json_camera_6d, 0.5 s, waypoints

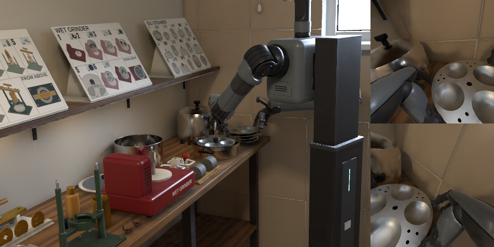R 381 26 2589, -29 94 16, -4 -18 98, 42, tips 16 3 123, 27 89 125, 6 35 77, -13 40 67. L 200 43 2555, 36 89 29, 35 16 -92, 42, tips 16 -3 123, 27 -89 125, 6 -35 77, -13 -40 67. Base. Camera 1473, -4 -97 -22
{"right": {"position": [0.381, 0.026, 2.589], "rotation": [-0.955, -0.280, -0.095, -0.044, -0.182, 0.982], "gripper": 0.042, "thumb": [0.016, 0.003, 0.123], "index": [0.027, 0.089, 0.125], "middle": [0.006, 0.035, 0.077], "ring": [-0.013, 0.040, 0.067]}, "left": {"position": [0.200, 0.043, 2.555], "rotation": [0.863, -0.436, 0.254, 0.351, 0.157, -0.923], "gripper": 0.042, "thumb": [0.016, -0.003, 0.123], "index": [0.027, -0.089, 0.125], "middle": [0.006, -0.035, 0.077], "ring": [-0.013, -0.040, 0.067]}, "base": [0.000, 0.000, 0.000]}

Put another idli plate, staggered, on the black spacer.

{"right": {"position": [0.374, 0.018, 2.586], "rotation": [-0.955, -0.283, -0.095, -0.044, -0.181, 0.982], "gripper": 0.043, "thumb": [0.017, 0.003, 0.124], "index": [0.027, 0.088, 0.125], "middle": [0.006, 0.035, 0.076], "ring": [-0.013, 0.040, 0.066]}, "left": {"position": [0.205, 0.035, 2.554], "rotation": [0.863, -0.437, 0.254, 0.351, 0.157, -0.923], "gripper": 0.042, "thumb": [0.017, -0.004, 0.124], "index": [0.027, -0.088, 0.125], "middle": [0.006, -0.035, 0.077], "ring": [-0.013, -0.041, 0.067]}, "base": [0.000, 0.000, 0.000]}
